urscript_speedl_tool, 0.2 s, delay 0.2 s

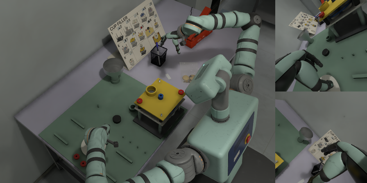R 151 897 1003, 0 100 0, -78 0 62, 81, tips 13 -10 103, 18 89 104, 3 90 105. L -154 1110 622, 1 100 0, -7 0 -100, 27, tips 13 -12 104, 13 -66 105, 6 -37 63. Base. Camera 1993, -1 78 63, 100 1 0

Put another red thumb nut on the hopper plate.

speedl(in_tool([0.000, 0.000, 0.000, 0.00, 0.00, 0.00]), a=5) # right
rq_move(0) # right
set_thumb([0.000, 0.000, 0.000]) # right
set_index([0.000, 0.000, 0.000]) # right
set_middle([0.000, 0.000, 0.000]) # right
speedl(in_tool([-0.178, 0.110, 0.109, 0.01, -0.01, -0.31]), a=5) # left
rq_move(170) # left
set_thumb([0.000, 0.000, 0.000]) # left
set_index([0.000, 0.000, 0.000]) # left
set_middle([0.000, 0.000, 0.000]) # left
set_base([0.000, 0.000, 0.00])
